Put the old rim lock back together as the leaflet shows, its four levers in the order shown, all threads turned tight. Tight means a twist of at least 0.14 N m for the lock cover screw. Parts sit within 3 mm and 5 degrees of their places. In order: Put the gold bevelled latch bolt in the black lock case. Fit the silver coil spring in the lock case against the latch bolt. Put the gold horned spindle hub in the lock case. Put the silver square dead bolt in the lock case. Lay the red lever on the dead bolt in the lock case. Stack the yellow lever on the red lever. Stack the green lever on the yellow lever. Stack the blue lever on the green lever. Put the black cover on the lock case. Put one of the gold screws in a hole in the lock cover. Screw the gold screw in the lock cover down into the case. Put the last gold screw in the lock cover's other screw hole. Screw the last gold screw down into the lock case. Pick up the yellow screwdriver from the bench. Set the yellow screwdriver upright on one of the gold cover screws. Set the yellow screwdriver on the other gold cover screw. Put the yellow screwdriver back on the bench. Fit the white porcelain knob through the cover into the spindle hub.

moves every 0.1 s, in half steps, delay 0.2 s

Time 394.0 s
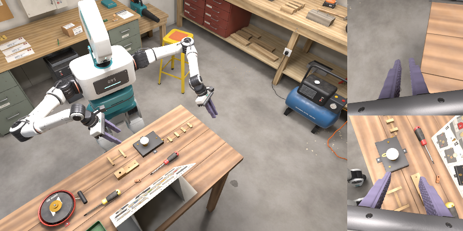C550 R432752424551585511519501402062e327722411 L566783486550582471450500413018e523718579

hold
hold
hold
hold
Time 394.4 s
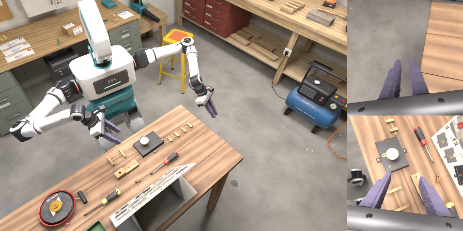C550 R432752424551585511519501402062e327722410 L566783486550582471450500413018e523718579

hold
hold
hold
hold
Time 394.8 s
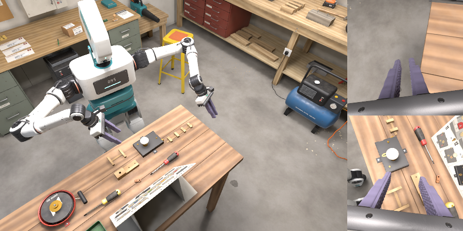C550 R432752424551585511519501402062e327722410 L566783486550582471450500413018e523718579

done
